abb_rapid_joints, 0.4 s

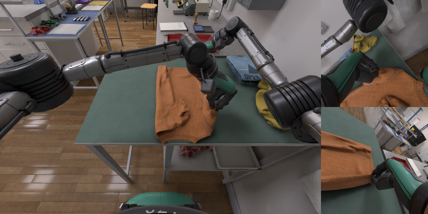R joints 73 19 -36 41 72 -73 -51, 688 -171 943, 3 5 -100, 56 83 6, 0, tips 16 45 122, 21 57 126, 4 55 124, -13 51 122, -28 53 110. L joints 87 11 -83 92 87 -57 -9, 401 -183 978, 1 -4 -100, -3 100 -4, 0, tips 15 -42 123, 23 -53 126, 4 -53 125, -13 -47 122, -27 -49 109. Torso joints 265. Base. Head 0 45. Camera 125 0 1313, 63 0 -78, 0 -100 0
T_ROB_R: MoveAbsJ [73.4,18.7,-36.4,40.9,71.5,-73.0,-50.6], vmax, fine, tool0;
T_ROB_R: g_MoveTo 0.0;
T_ROB_R: Set_thumb [15.7,45.0,121.6];
T_ROB_R: Set_index [21.0,57.3,125.5];
T_ROB_R: Set_middle [4.3,55.4,123.9];
T_ROB_R: Set_ring [-12.8,51.5,122.0];
T_ROB_R: Set_little [-27.9,53.3,109.5];
T_ROB_L: MoveAbsJ [86.8,10.7,-82.9,92.3,86.8,-56.9,-9.4], vmax, fine, tool0;
T_ROB_L: g_MoveTo 0.0;
T_ROB_L: Set_thumb [15.2,-41.7,123.1];
T_ROB_L: Set_index [22.9,-53.0,125.8];
T_ROB_L: Set_middle [4.0,-53.2,125.0];
T_ROB_L: Set_ring [-12.9,-47.3,121.7];
T_ROB_L: Set_little [-27.4,-49.2,109.5];
Set_torso [265.0];
Set_base [0.0,0.0,0.0];
Set_head [0.0,45.0];

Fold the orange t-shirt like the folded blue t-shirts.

T_ROB_R: MoveAbsJ [73.3,17.3,-36.8,41.7,70.6,-72.3,-48.8], vmax, fine, tool0;
T_ROB_R: Set_thumb [17.7,58.8,115.5];
T_ROB_R: Set_index [20.1,44.3,120.5];
T_ROB_R: Set_middle [4.5,52.6,122.4];
T_ROB_R: Set_ring [-12.8,51.8,122.0];
T_ROB_R: Set_little [-27.9,53.2,109.5];
T_ROB_L: MoveAbsJ [86.1,16.9,-81.7,97.7,87.8,-58.1,-10.4], vmax, fine, tool0;
T_ROB_L: Set_thumb [17.9,-59.8,115.1];
T_ROB_L: Set_index [20.2,-40.0,120.3];
T_ROB_L: Set_middle [3.9,-48.0,122.7];
T_ROB_L: Set_ring [-12.8,-47.1,121.6];
T_ROB_L: Set_little [-27.4,-49.1,109.5];
Set_base [0.1,-0.1,0.0];
Set_head [0.0,44.9];
